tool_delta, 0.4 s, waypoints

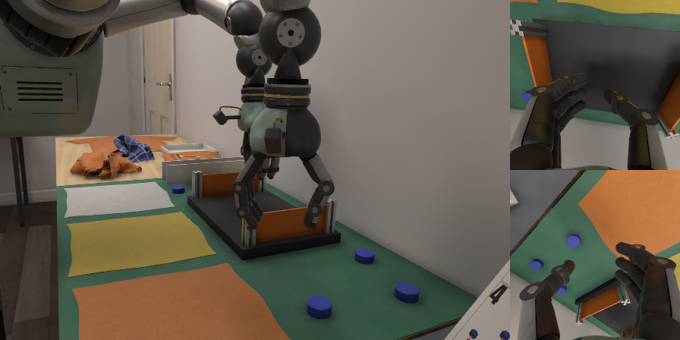R 44 185 518, 1 100 1, -99 1 16, 59, tips 0 -39 145, 23 38 147, 0 38 147, -23 38 147. L 11 201 838, 6 99 -9, -44 11 89, 24, tips 0 22 145, 23 -20 147, 0 -20 147, -23 -20 147. Base. Camera 330, 1 23 97, 100 -4 0

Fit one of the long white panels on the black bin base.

R500500500500500500501i500500500m500500501r500500500 L481653484495500500501t500500499i500500500m500500500r500500500 B500500500
